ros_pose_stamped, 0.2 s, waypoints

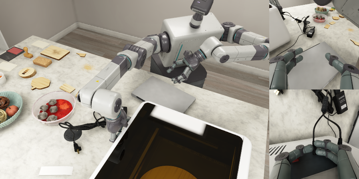R 645 -603 1045, -15 18 -97, -67 70 24, 3, tips 0 -11 130, 12 8 132, -12 11 131. L 403 -271 1074, -4 -81 -59, -100 5 0, 60, tips 0 39 145, 12 -38 146, -12 -38 147. Camera 1132 -697 1748, -70 21 -68, 30 95 0
right_pose: {position: {x: 0.6453, y: -0.6026, z: 1.0452}, orientation: {x: 0.370, y: -0.921, z: -0.115, w: 0.036}}
right_gripper: {position: 0.0034}
right_thumb: {thumb_x: 0.0000, thumb_y: -0.0109, thumb_z: 0.1304}
right_index: {index_x: 0.0115, index_y: 0.0082, index_z: 0.1315}
right_middle: {middle_x: -0.0115, middle_y: 0.0109, middle_z: 0.1312}
left_pose: {position: {x: 0.4028, y: -0.2706, z: 1.0745}, orientation: {x: 0.614, y: -0.645, z: 0.313, w: 0.329}}
left_gripper: {position: 0.0599}
left_thumb: {thumb_x: 0.0000, thumb_y: 0.0387, thumb_z: 0.1454}
left_index: {index_x: 0.0115, index_y: -0.0382, index_z: 0.1463}
left_middle: {middle_x: -0.0115, middle_y: -0.0383, middle_z: 0.1466}

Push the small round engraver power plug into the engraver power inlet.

right_pose: {position: {x: 0.6452, y: -0.6023, z: 1.0450}, orientation: {x: 0.369, y: -0.922, z: -0.114, w: 0.036}}
right_gripper: {position: 0.0000}
right_thumb: {thumb_x: 0.0000, thumb_y: 0.0051, thumb_z: 0.1175}
right_index: {index_x: 0.0115, index_y: -0.0054, index_z: 0.1230}
right_middle: {middle_x: -0.0115, middle_y: -0.0021, middle_z: 0.1240}
left_pose: {position: {x: 0.4022, y: -0.2707, z: 1.0739}, orientation: {x: 0.614, y: -0.645, z: 0.313, w: 0.329}}
left_gripper: {position: 0.0601}
left_thumb: {thumb_x: 0.0000, thumb_y: 0.0393, thumb_z: 0.1462}
left_index: {index_x: 0.0115, index_y: -0.0387, index_z: 0.1463}
left_middle: {middle_x: -0.0115, middle_y: -0.0386, middle_z: 0.1466}
